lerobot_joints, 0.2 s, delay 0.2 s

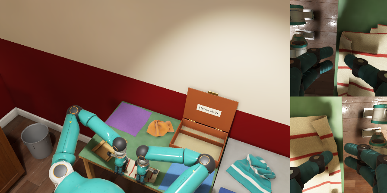R joints 132 59 -84 133 101 -80 -78, 356 -71 45, 0 0 -100, -100 0 0, 17, tips 0 -17 146, 12 16 147, -12 16 147. L joints 133 56 -86 133 -79 78 104, 353 58 42, 1 -1 -100, 100 0 1, 16, tips 0 17 145, 12 -16 146, -12 -16 146. Torso joints 296. Base. Camera -341 -406 1336, 68 32 -66, 43 -90 0
{"right_j1.pos": 131.8, "right_j2.pos": 59.0, "right_j3.pos": -83.9, "right_j4.pos": 133.1, "right_j5.pos": 101.2, "right_j6.pos": -79.8, "right_j7.pos": -78.4, "right_grip.pos": 13, "right_thumb_x.pos": 0.0, "right_thumb_y.pos": -17.4, "right_thumb_z.pos": 145.5, "right_index_x.pos": 11.5, "right_index_y.pos": 16.3, "right_index_z.pos": 146.7, "right_middle_x.pos": -11.5, "right_middle_y.pos": 16.2, "right_middle_z.pos": 146.8, "left_j1.pos": 133.4, "left_j2.pos": 56.5, "left_j3.pos": -85.7, "left_j4.pos": 132.6, "left_j5.pos": -79.5, "left_j6.pos": 77.9, "left_j7.pos": 103.7, "left_grip.pos": 13, "left_thumb_x.pos": 0.0, "left_thumb_y.pos": 17.3, "left_thumb_z.pos": 145.3, "left_index_x.pos": 11.5, "left_index_y.pos": -15.9, "left_index_z.pos": 146.4, "left_middle_x.pos": -11.5, "left_middle_y.pos": -16.1, "left_middle_z.pos": 146.4, "t1.pos": 296.3, "forward.pos": 0.0, "left.pos": 0.0, "turn_left.pos": 0.0}

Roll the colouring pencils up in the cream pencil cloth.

{"right_j1.pos": 132.5, "right_j2.pos": 59.4, "right_j3.pos": -82.9, "right_j4.pos": 131.2, "right_j5.pos": 103.0, "right_j6.pos": -81.0, "right_j7.pos": -80.5, "right_grip.pos": 13, "right_thumb_x.pos": 0.0, "right_thumb_y.pos": -18.0, "right_thumb_z.pos": 145.5, "right_index_x.pos": 11.5, "right_index_y.pos": 16.2, "right_index_z.pos": 146.7, "right_middle_x.pos": -11.5, "right_middle_y.pos": 16.0, "right_middle_z.pos": 146.9, "left_j1.pos": 134.2, "left_j2.pos": 57.1, "left_j3.pos": -84.7, "left_j4.pos": 131.0, "left_j5.pos": -77.6, "left_j6.pos": 79.1, "left_j7.pos": 101.7, "left_grip.pos": 13, "left_thumb_x.pos": 0.0, "left_thumb_y.pos": 17.1, "left_thumb_z.pos": 145.2, "left_index_x.pos": 11.5, "left_index_y.pos": -16.1, "left_index_z.pos": 146.6, "left_middle_x.pos": -11.5, "left_middle_y.pos": -17.1, "left_middle_z.pos": 146.7, "t1.pos": 296.2, "forward.pos": 0.0, "left.pos": 0.0, "turn_left.pos": 0.0}
